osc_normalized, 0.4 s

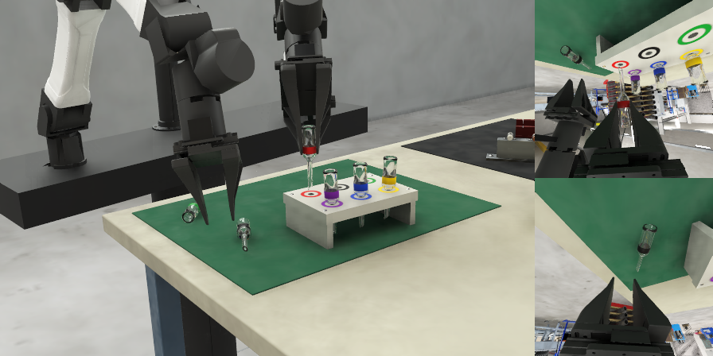R 528 -297 54, 39 -18 -90, 61 79 11, 32. L 554 -152 123, 63 -57 -53, 68 74 1, 19. Camera 1193 -773 359, -73 62 -30, 66 75 -5

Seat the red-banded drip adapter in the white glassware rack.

[0.000, 0.000, 0.000, 0.000, 0.000, 0.000, 0.15, 0.002, 0.000, -0.080, -0.003, -0.005, 0.000, 0.60]
